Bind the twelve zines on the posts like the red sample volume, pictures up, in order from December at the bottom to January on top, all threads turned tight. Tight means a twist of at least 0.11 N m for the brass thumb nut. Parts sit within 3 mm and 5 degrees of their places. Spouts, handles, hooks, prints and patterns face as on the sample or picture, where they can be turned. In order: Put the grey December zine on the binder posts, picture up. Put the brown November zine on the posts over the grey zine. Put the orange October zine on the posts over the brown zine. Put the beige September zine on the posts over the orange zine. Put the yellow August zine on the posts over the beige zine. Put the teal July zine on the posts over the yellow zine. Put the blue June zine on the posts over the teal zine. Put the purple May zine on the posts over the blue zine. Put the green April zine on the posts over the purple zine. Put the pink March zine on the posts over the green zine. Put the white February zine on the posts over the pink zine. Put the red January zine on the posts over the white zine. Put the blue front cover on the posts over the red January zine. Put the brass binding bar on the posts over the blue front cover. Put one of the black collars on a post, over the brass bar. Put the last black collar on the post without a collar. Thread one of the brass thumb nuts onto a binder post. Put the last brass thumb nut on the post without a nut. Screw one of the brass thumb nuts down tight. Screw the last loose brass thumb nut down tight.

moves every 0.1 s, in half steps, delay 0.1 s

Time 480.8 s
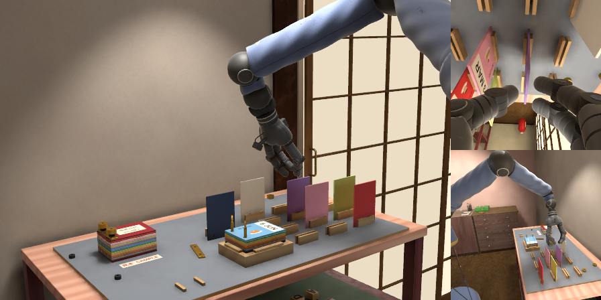C511 R544591650542586528443500582018t500479676i515519678m485519678e599465590

Re489506501
hold
hold
hold
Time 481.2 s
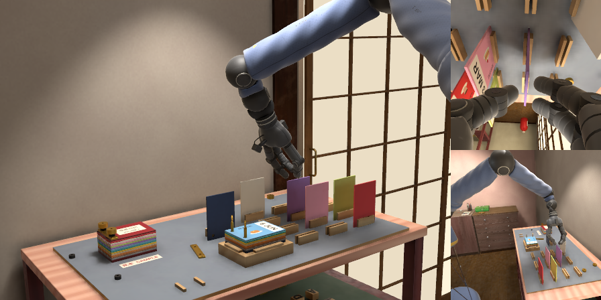C511 R545591650541587529443500582018t500479676i515519678m485519678e598465589

R499508498e483506501
R499518498e473502498
R501530496e462500495
R499536496t500504500i500495500m500496500e458498494
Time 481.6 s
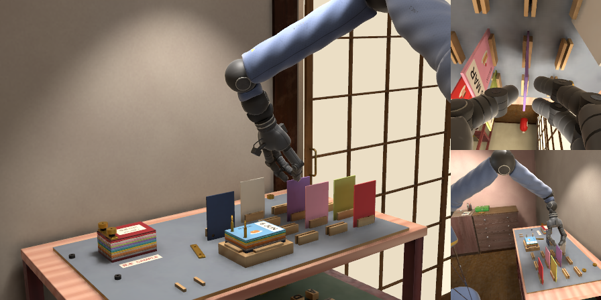C511 R544595650541586529443500582018t500479676i515519678m485519678e594464588

R501534496t500505500i500494500m500495500e462502495
R501522498i500494500m500495500e471504498
R503510497t500505500i500494500m500495500e485508502
Rt500505500i500494500m500495500
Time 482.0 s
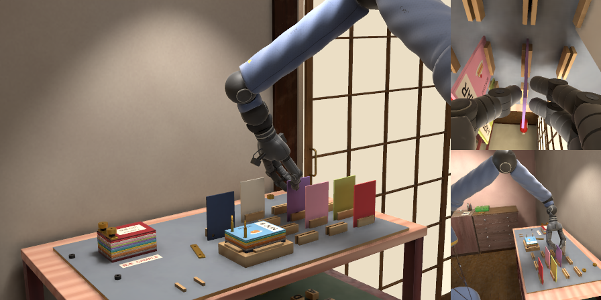C511 R544601650541586529443500582005t500485676i515512679m485513678e589462587

Rt500505500i500494500m500495500
Rt500502500i500498499m500495500
Rt500504499i500496498m500497499
R501494498t500512494i500489495m500491496
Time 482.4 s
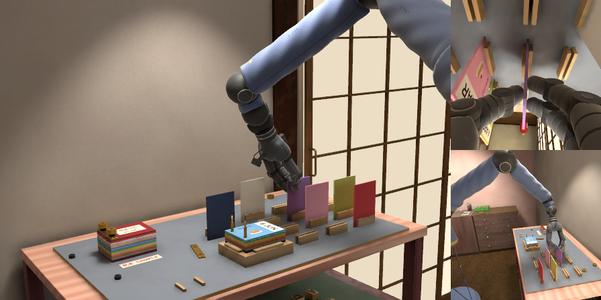C511 R544601650541587529443500582001t500487677i515510679m485511679e589462587

R501482498t500520489i500483492m500486492e482490490
R502462499t500522488i500481491m500484492e488476484
R501434496501496504500t500522489e517466484
R504416495502492509500m500484493e547458483
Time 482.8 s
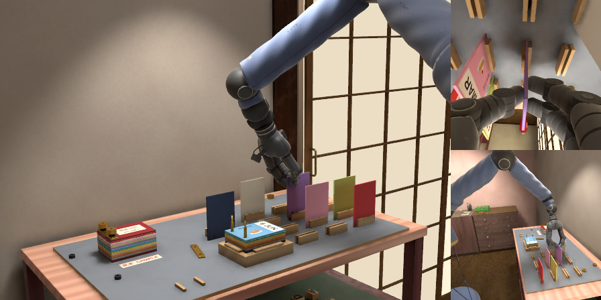C511 R544595651540587529442499582000t500489676i515509678m485510677e591456584

R506408495504488516500e554434466
R506410495504486520500t500521489e550414446
R502414492504484522500e549412440
R501424490504482522500e568434454
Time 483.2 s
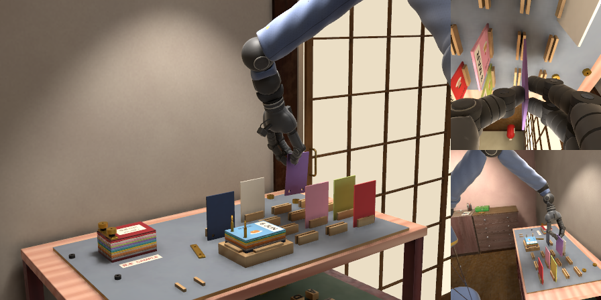C511 R544577650525590535435489575000t500489676i515509678m485510678e603438573

R502436488503482524500e590462472
R501454482505482525500
R500468473505480526500
R498482464505478526500
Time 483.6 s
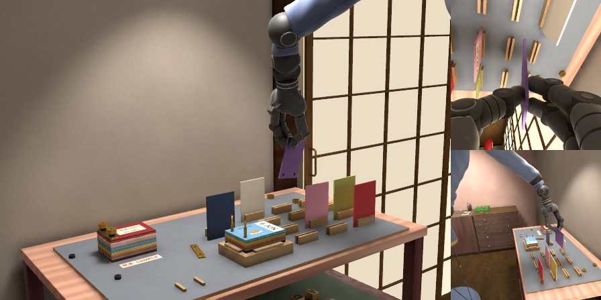C511 R544567647504591540429474565000t500489676i515509678m485510678e624432567

R496498457504478528500
R493508452506478529500
R492514450505478531500e608538501
R493514448505476531500
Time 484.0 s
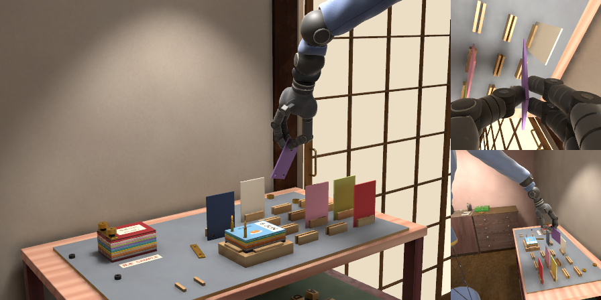C511 R541568638478588543426457552000t500489676i515509678m485510678e648437566

R495514448505476531500
R494512450505476531500
R494514450505476531500
R492516450505476531500
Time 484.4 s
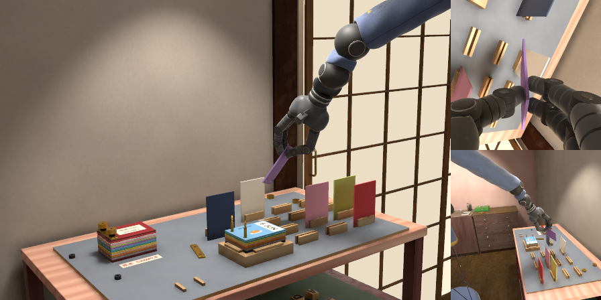C511 R539572627453579540430439537000t500489676i515509678m485510678e669446564

R493516452505476531500e579562501
R493514452505476531500
R493514452505476531500
R491516452505476531500
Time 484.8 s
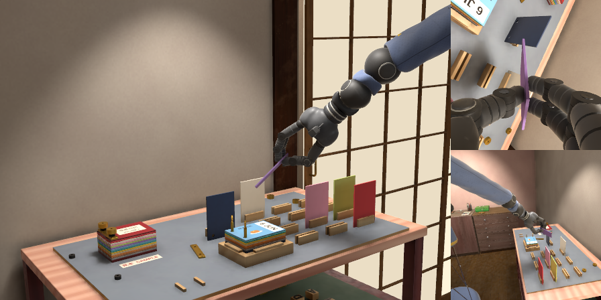C511 R536575617431564533440423523000t500489676i515509678m485510678e684459564

R493518454505476531500
R491518453505476531500
R491518453505476531500e517560520
R491518453505476531500e505558525
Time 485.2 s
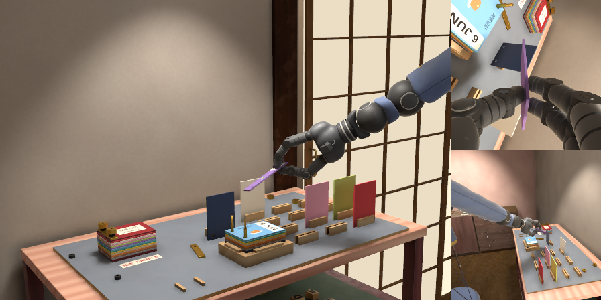C511 R534579607414546522455411510000t500489676i515509678m485510678e692472566

R491518453505476531500e502568530
R489522453505476533500
R489528453505476531500
R488542450505476531500
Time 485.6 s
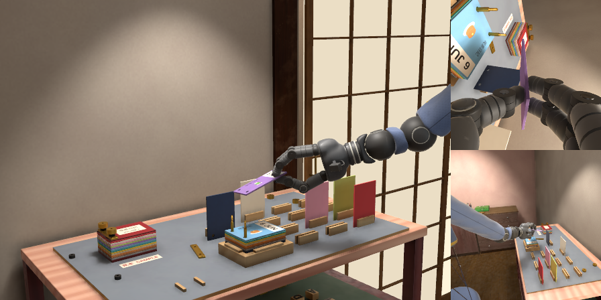C511 R532584598404525508475403501000t500489676i515509678m485510678e693486572

R486558450505476531500
R488562455505480526500
R491552468505486518500
R494532479503492509500
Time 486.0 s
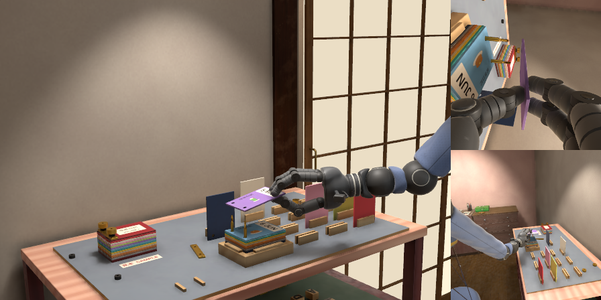C511 R529596588400506494494400494000t500489676i515509678m485510678e684503583

R497512489501496504500
hold
hold
R500506500500498500500
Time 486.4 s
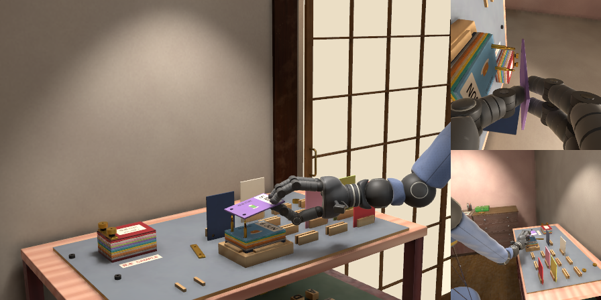C511 R529597587400505493495400494000t500489676i515509678m485510678e682505585

R500516500500496500500
R500520500499496502500
R499520498
R499520498501500498500
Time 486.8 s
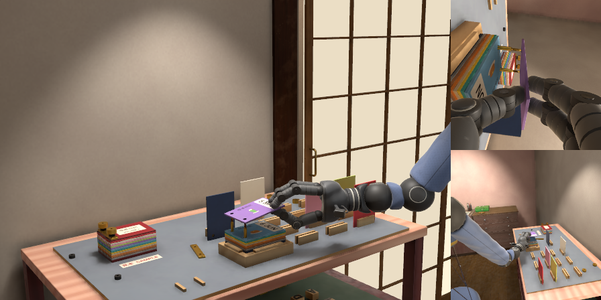C511 R529602588401504491496400494000t500489676i515509678m485510678e679508587

R499520498504500495500
R499510496510500486500
R497500495514500481500
R500494494511500484500
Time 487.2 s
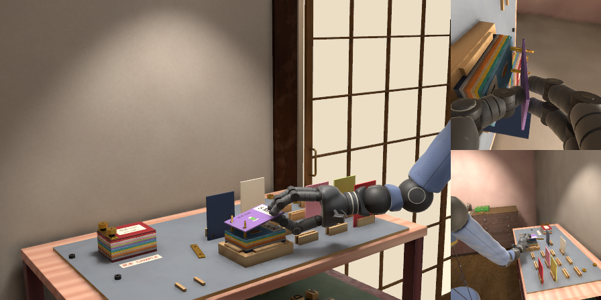C511 R529604588401513491488401488000t500489676i515509678m485510678e679504586

R499496496
hold
Rm500483492
hold
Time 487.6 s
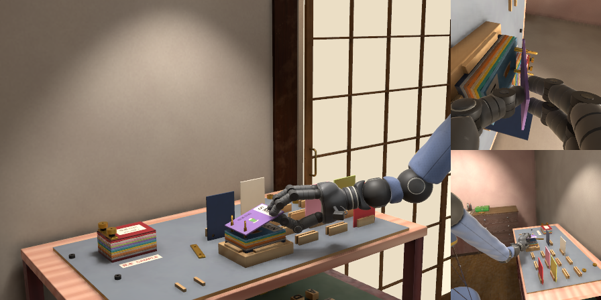C511 R528604587402516492485402487000t500489676i515509678m485510678e680502585

hold
R499500498t500511495i500491496m500491496
R499502498t500501500i500499500m500499500
Rt500498500i500501500m500501500
R499498498t500497500i500503500m500503500
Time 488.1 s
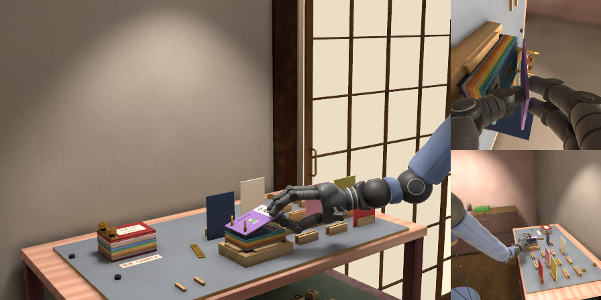C511 R529605587402516492485402487001t500487676i515510679m485511678e679503585

R502498501500502500500t500497500i500504500m500504500
R507500504499504498500t500496500i500506500m500505500
R514504508500508494500t500496500
R517504511500508492500m500503500
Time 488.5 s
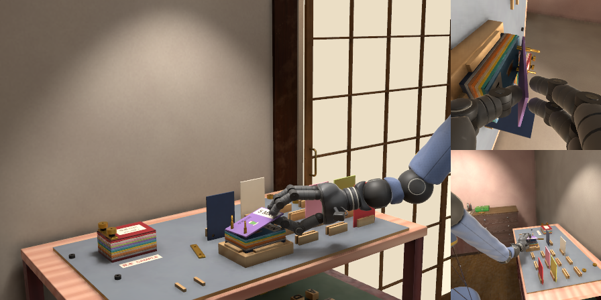C511 R530606589402519495482402488012t500482676i515516678m485516678e680502585

R517504511502508494500t500498500e515496492
R516504511502508494500
R512504508500508494500
R511506505500508494500
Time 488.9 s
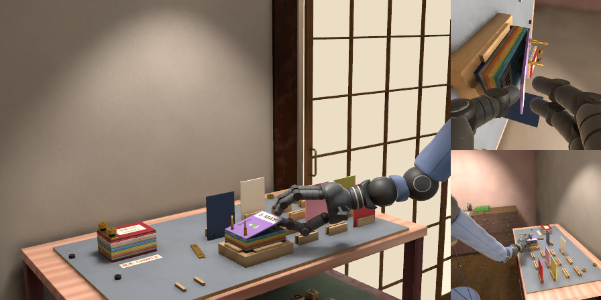C511 R533607591403523500478403488014t500481676i515517678m485517678e683500583

R509514505499506496500
R509520505499506496500
R515506498501504496500
R521480492501504496500t500496501i500503499m500503500
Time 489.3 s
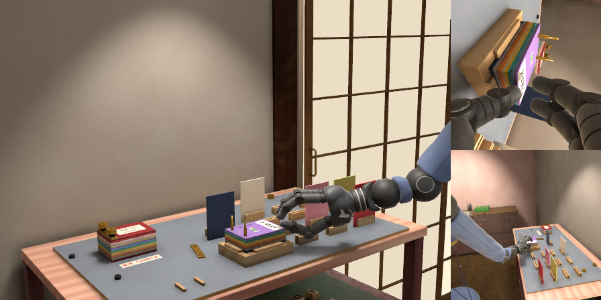C511 R536610592403526504474404489013t500481676i515517678m485517678e683499583

R525448495497510489500
R522428504496518478500i500502500
R518420510495524474500
R514422515494524471500
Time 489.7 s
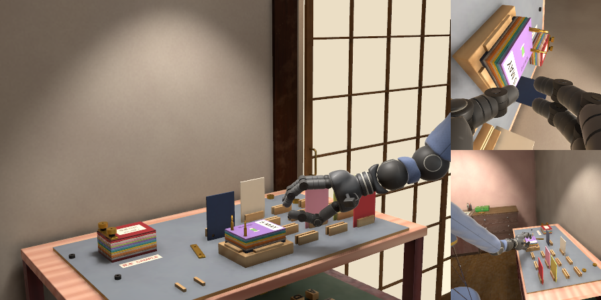C511 R540598593408538514461408496018t500479676i515520678m485520678e692483572

R515432521494524471500
R515444527494524471500
R518458530494526471500
R523468534494526471500
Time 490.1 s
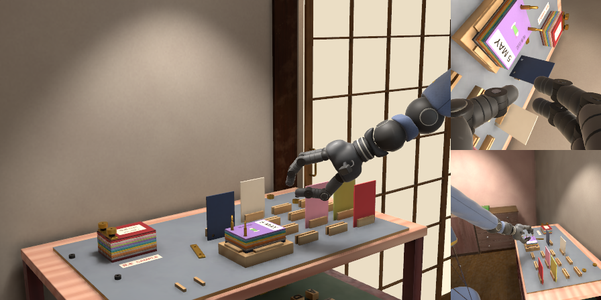C511 R545586600424559529442420510018t500479677i515519678m485520678e691463562

R527478542493526473500
R528486546493524473500
R530492546496524472500
R532496547496526472500
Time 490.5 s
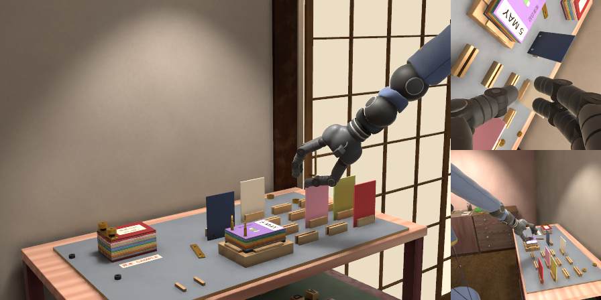C511 R551584609441572537431431523018t500479677i515519678m485520678e681447558

R532496547494526471500
R529496548494526471500
R530496546494526471500
R531496549494526471500e428480518
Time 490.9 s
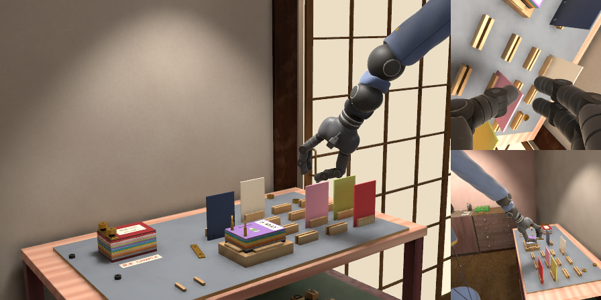C511 R558584620464583542425447539018t500479677i515519678m485520678e665436558

R531496549494524471500e443502529
R532498547494524471500e434502532
R534498548495526469500e414494531
R531498549495526469500e404492528
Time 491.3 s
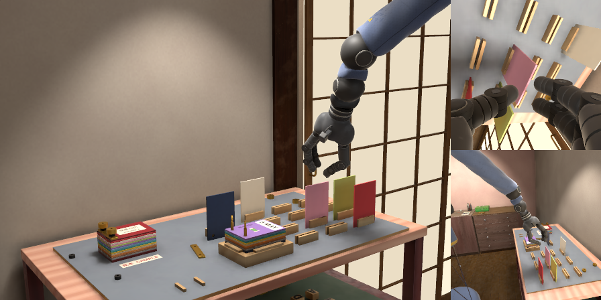C511 R566584630489590543424465555018t500479677i515519678m485520678e651434562

R531498549494526471500e402498529
R533498550494526471500
R533500550496524472500
R534504548496524472500
